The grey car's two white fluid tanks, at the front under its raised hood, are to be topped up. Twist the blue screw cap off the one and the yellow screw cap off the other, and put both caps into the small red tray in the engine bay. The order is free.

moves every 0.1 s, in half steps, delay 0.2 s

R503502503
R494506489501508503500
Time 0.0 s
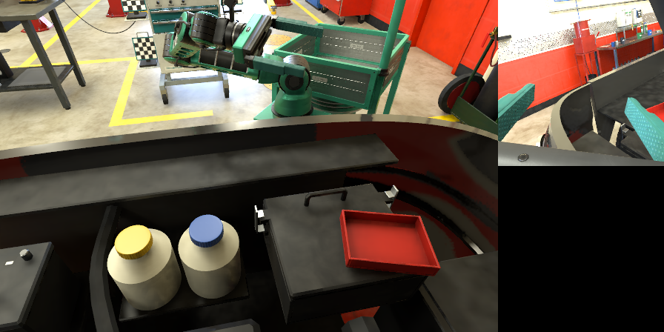C542 R533565422591507459459534415128e437598534

R475514477500518506500
R454522464500530511500
R436530450501540513500
R426534443502548516500
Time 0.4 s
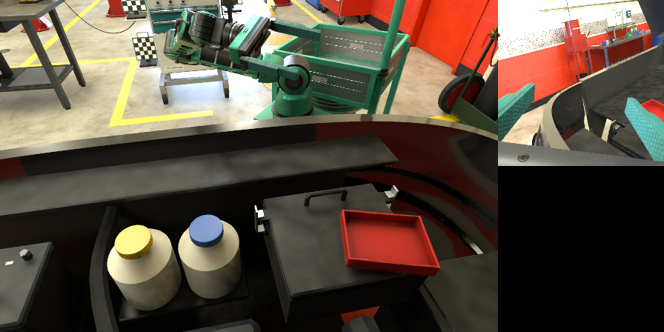C542 R529567419587509451451533419128e438596538

R418540438504552517500
R416540437506554516500
R417540435508552516500e524468551
R418540436509552515500
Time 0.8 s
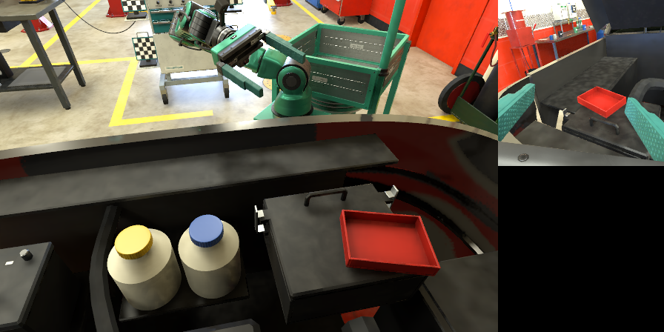C542 R512574408564518425424527441128e443585551

R417540435509552515500
R416540437512554514500
R415542434514554512500
R417542435515552511500
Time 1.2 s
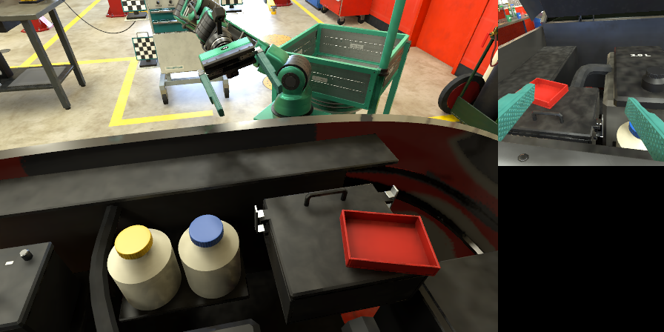C542 R494582394531529409406521474128e451571554

R417544435515552511472e526452444
R418544436516552509500e526458426
R419546434517552507500e529462410
R419548434517552505500e529470393
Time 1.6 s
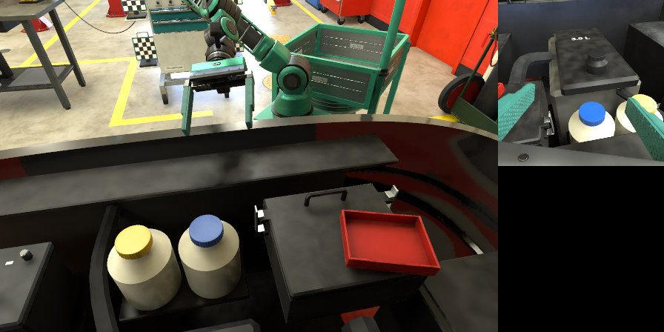C542 R476591381495539408402515511127e461553543

R421548439518550503500e523488386
R428548440517548501500e515506381
R430550439518548499500e502532371
R431554441519548497500e496552364
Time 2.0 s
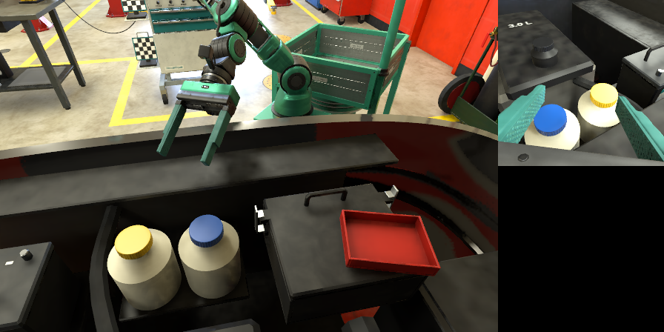C542 R458600368464549421412509546100e473542518

R435560443517548496500e499564361
R441564443518546494500
R447566445516544494500
R458562454514538493500
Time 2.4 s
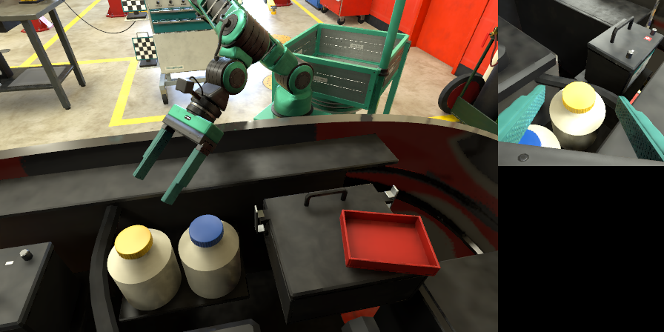C542 R443611356443559443432504573100e479547488

R473554465509528493500
R487542475506520496500
R496522490503510499500
R504508495
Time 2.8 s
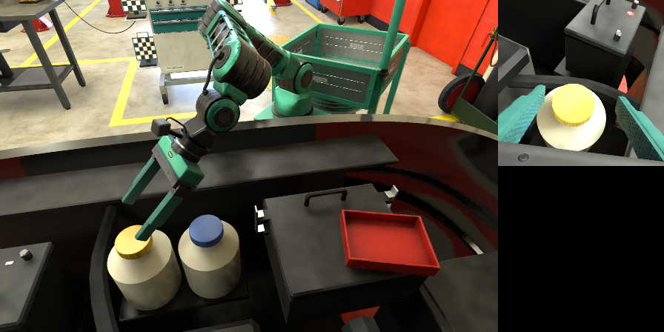C542 R434623348435567463451501587100e488559461

hold
hold
hold
hold
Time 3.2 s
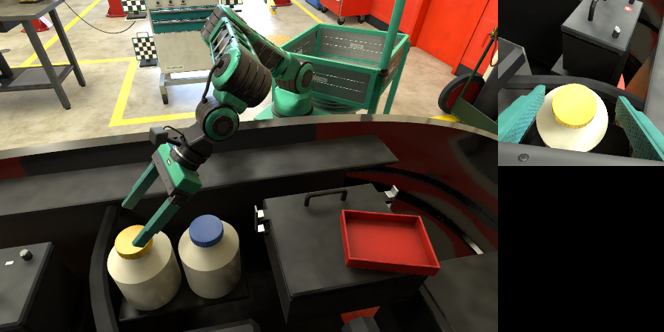C542 R433624347434567465453500588100e490562457

R506504500
R507504499
hold
R504502500
hold
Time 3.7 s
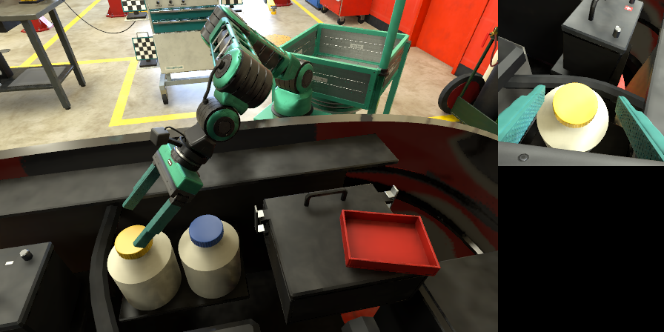C542 R434624347434567465453500588100e490562457

hold
R500514496499500502490
R496528490498502504500
R492538488498502504500
R492538488498500504500
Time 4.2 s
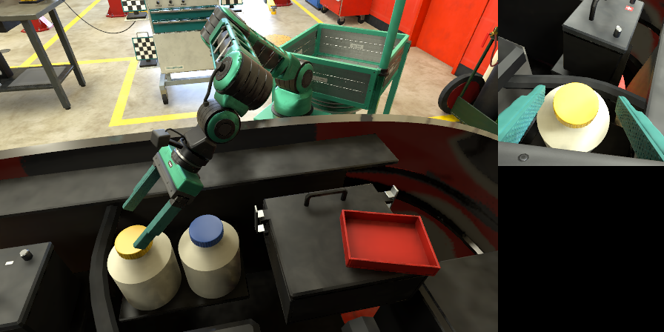C542 R433626346434566465453500588100e490563457

R495534491498500504500
R500526494
R503514497
R502510501
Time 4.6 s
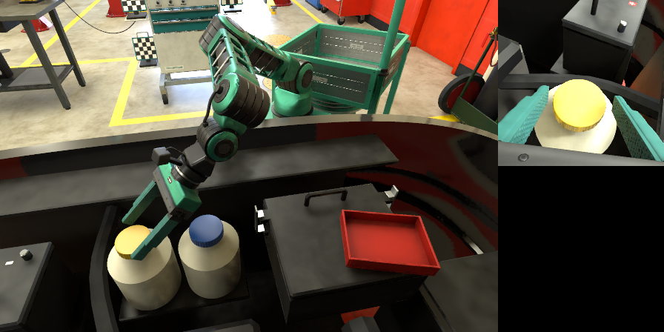C542 R431633344432564465454500589090e488567454

R502506501
hold
R504502500502500501468
R504502500
hold
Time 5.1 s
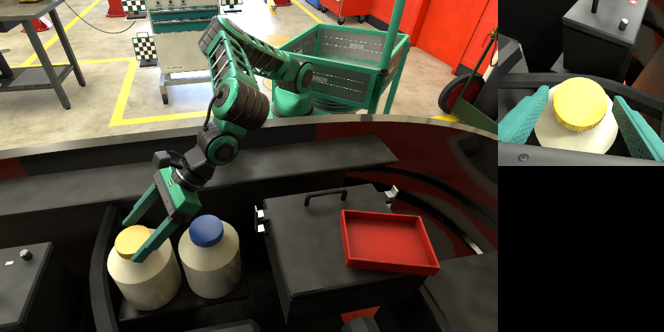C542 R431635344432564464454500589090e488568454

hold
hold
hold
hold
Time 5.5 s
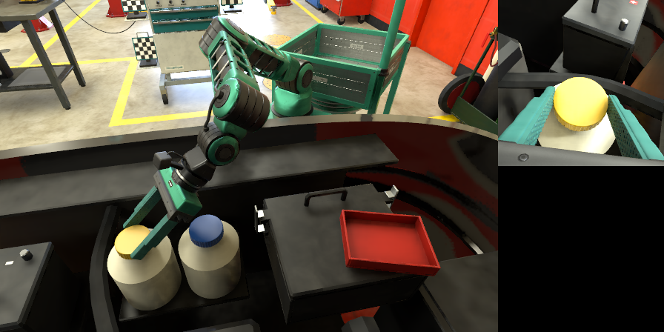C542 R431635344432564465454500589073e488568453

hold
R503502499500490500500e446510536
R504502500500480500500
R503502499500466500500
R505502498500456500500
R505502498500450500500
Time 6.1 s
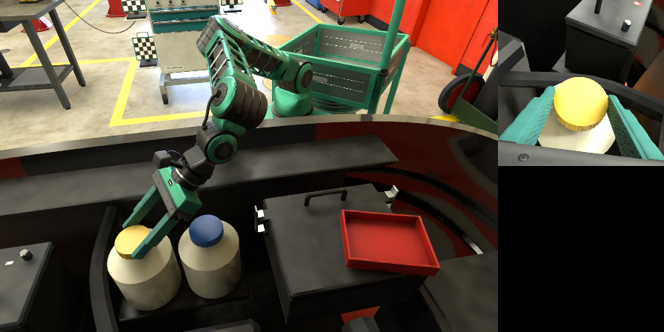C542 R431635344434564461449499586073e486568455

R505502498500446500500
R505502498501438498500
R505504498501432498500
R507504499501430498500e403546607
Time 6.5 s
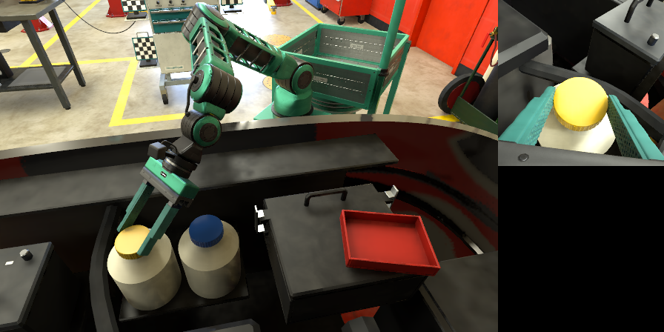C542 R431635344449564442425499566073e474563471

R507502499501432498500
R507502499501432498500
R507502499501434498500
R507502499501434498500
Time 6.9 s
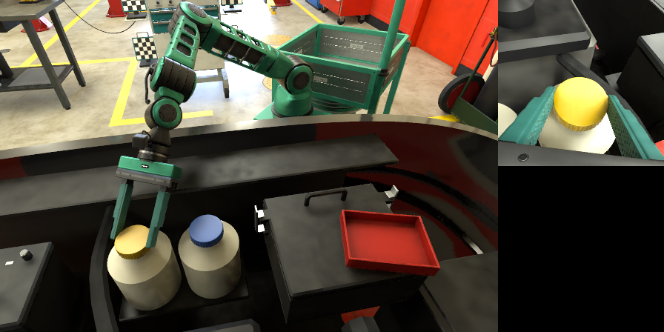C542 R432635343484564425402499521073e460566490

R507502499501434498500
R507502499501436498500
R507502499499438497500
R508502501499446497500
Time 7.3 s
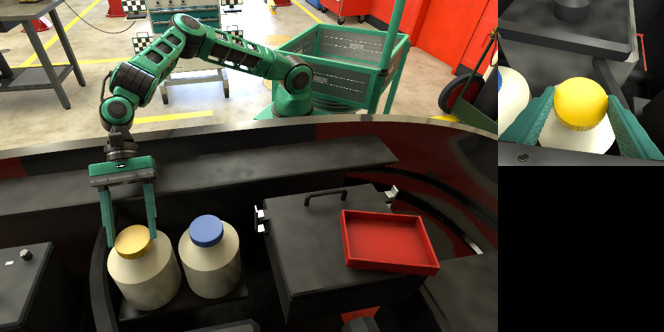C542 R433634343521564426404500472073e454574491

R508502501499454497500
R510502502501476498500
R508502501501492498500
hold
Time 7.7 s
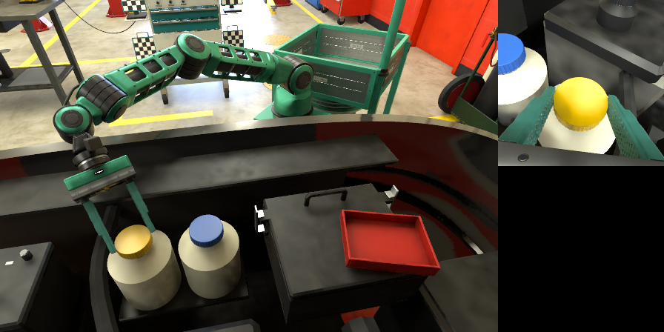C542 R433634344547564439421499438073e458584474

hold
R507500503500500500500
hold
hold
hold
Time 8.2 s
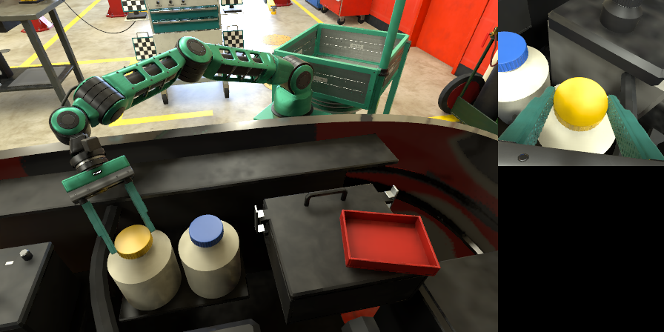C542 R433634344548564440422499437073e459585472

R507502503501498498512
R508502501501500498500
R506504500501516498500
R503504499501536498500
R499498502501552498500
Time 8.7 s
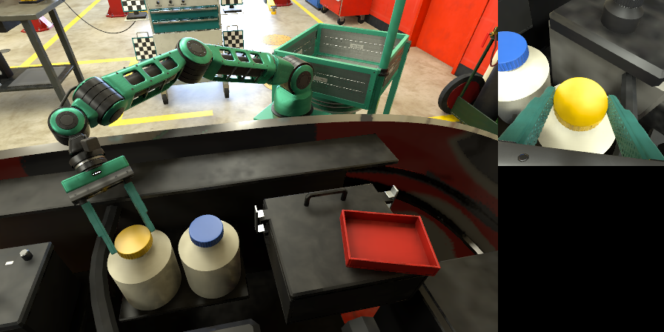C542 R433634344548564440422499437078e460585471

R500498500500560500500
R500498500499568502500
R500498500501578503500e496466550
R502500501502586501500e517458516
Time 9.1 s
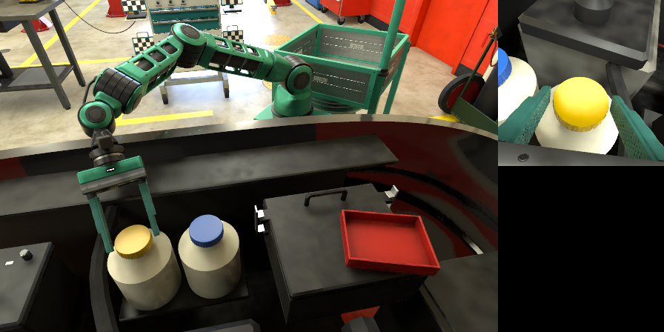C542 R433635343527564428406501465085e454578488

R504498502500594500500e533462477
R499502502500594500500
R501500503501590503500
R501500503503588503500
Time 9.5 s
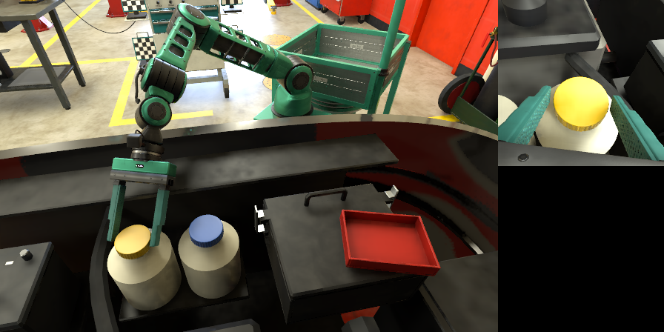C542 R432635343481564426403501525085e460566491

R501500503503578503500
R503500503501566503500
R501500507501546503500
R506502502504528502473
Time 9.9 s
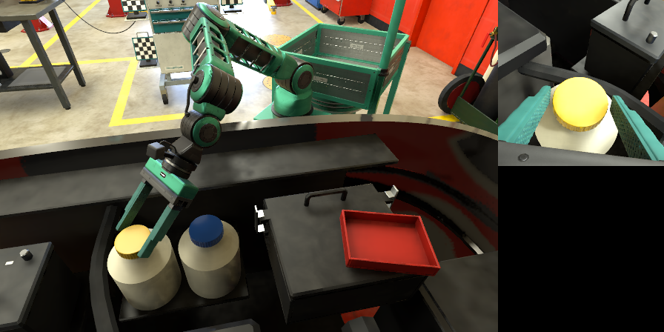C542 R432635343443564449434501575085e477564467

R503502503504514502500
R504502502
R501500503500492500500
R503502499500472500500
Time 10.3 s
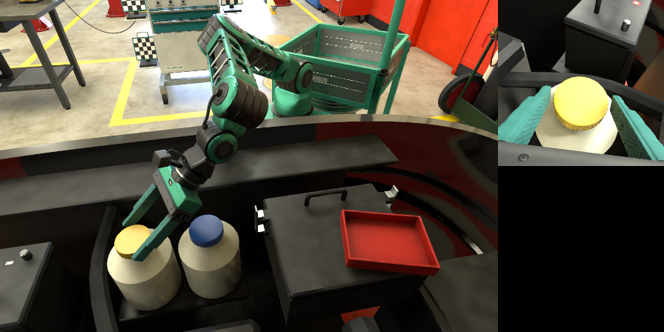C542 R432635344433564463452500588085e487567455

R502502496500452500500e396494609
R503502497500434500500e378498638
R503502497500424500500
R506502496500422500500
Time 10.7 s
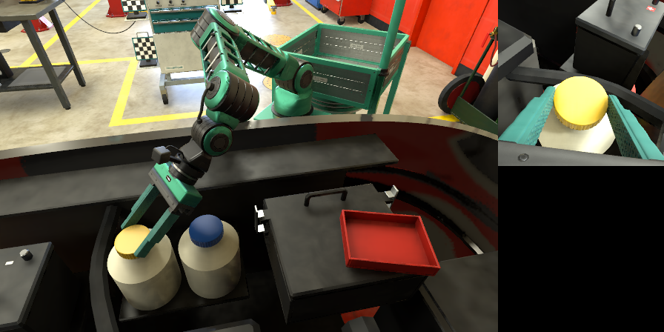C542 R432635344440564452438500578072e479564465

R506502496500422500500
R506502496500420500500
R508502497500420500500
R508502497500422500500
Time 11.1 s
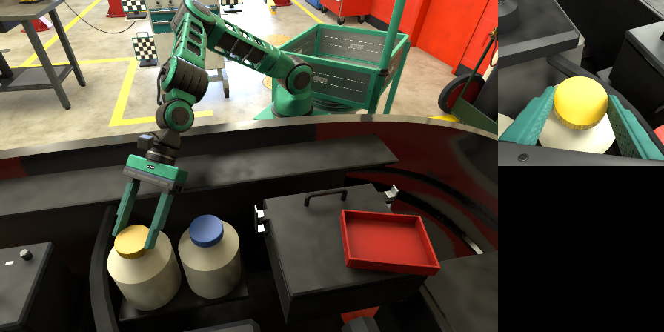C542 R432634344475564427406500533072e462564489

R508502497500424500500
R508502497500428500500
R509502499501434498500
R511502500501446498500
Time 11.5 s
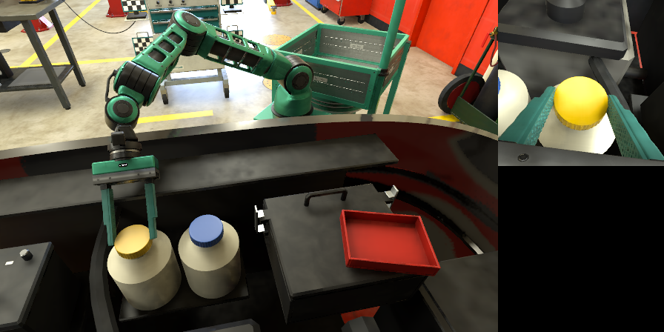C542 R432634344518564425403500476072e455573492

R511502500501460498513
R512502503501478498500
R511502500501500498500
R507502499501522498500
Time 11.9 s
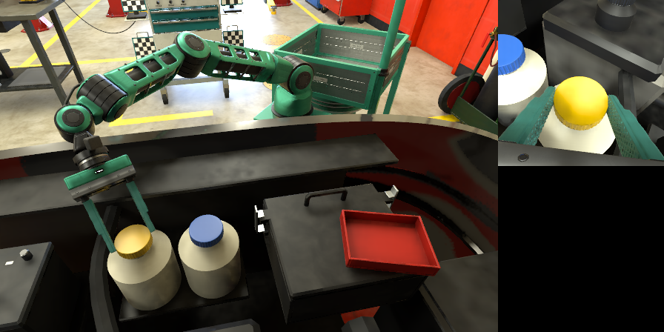C542 R433634344547564439421500439072e459584473

R503498499500538500500
R497498501500552500500
R500500500500562500500e470478583
R499498502499570502500e489464569
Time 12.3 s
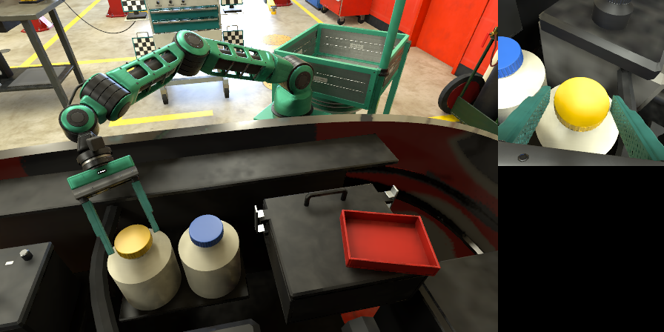C542 R433635343540564435415500448085e457581479

R503498499499576502500e506460542
R502500501500586500500e518464510
R500500500502592501500
R502498501501594503500
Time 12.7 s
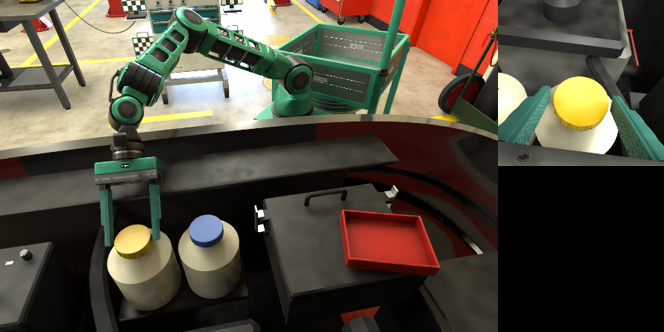C542 R432635343505564423400500494085e457569493

R502500501501590503500
R501502503501584503500
R501500503502576501500
R503500503504564502500
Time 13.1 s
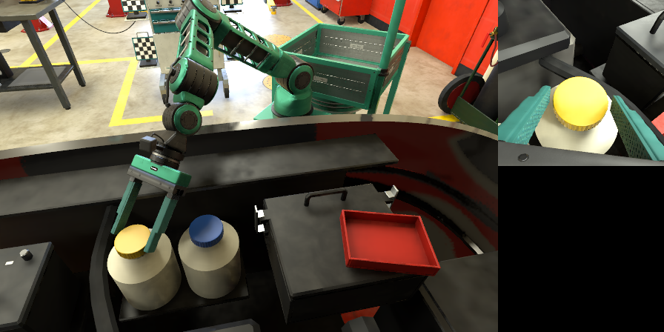C542 R431634343458564436417501556085e470560480

R505502504503546503500e533546425
R505504504503526503473e503540462
R501502503502512501500e482530490
hold
